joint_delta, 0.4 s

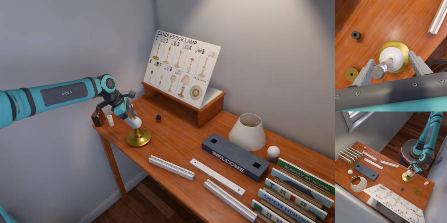R joints -7 0 110 -24 57 -116, 698 3 125, 29 -31 -91, -72 -69 0, 76. Base. Camera 177 -690 816, 58 53 -61, 62 -78 -8

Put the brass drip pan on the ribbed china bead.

R472495469603589454504
